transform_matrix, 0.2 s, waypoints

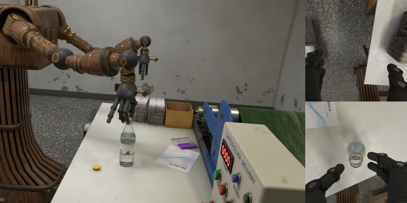R 660 -600 221, 4 -2 -100, -42 -91 0, 48, tips 0 -34 145, 23 32 146, 0 32 146, -23 102 129. L 699 237 198, 0 0 -100, 0 -100 0, 126, tips 0 76 145, 23 -74 147, 0 -74 147, -23 -74 147. Camera 728 -1691 662, 3 95 -32, 100 0 8
right matrix: 0.906 -0.422 0.037 0.660 -0.422 -0.907 -0.016 -0.600 0.040 -0.001 -0.999 0.221; gripper: 0.048; thumb: 0.000 -0.034 0.145; index: 0.023 0.032 0.146; middle: 0.000 0.032 0.146; ring: -0.023 0.102 0.129
left matrix: 1.000 0.000 -0.001 0.699 0.000 -1.000 0.000 0.237 -0.001 0.000 -1.000 0.198; gripper: 0.126; thumb: 0.000 0.076 0.145; index: 0.023 -0.074 0.147; middle: 0.000 -0.074 0.147; ring: -0.023 -0.074 0.147

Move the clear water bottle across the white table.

right matrix: 0.906 -0.423 0.037 0.659 -0.422 -0.906 -0.014 -0.600 0.039 -0.003 -0.999 0.204
left matrix: 1.000 0.000 0.000 0.699 0.000 -1.000 0.000 0.237 0.000 0.000 -1.000 0.198
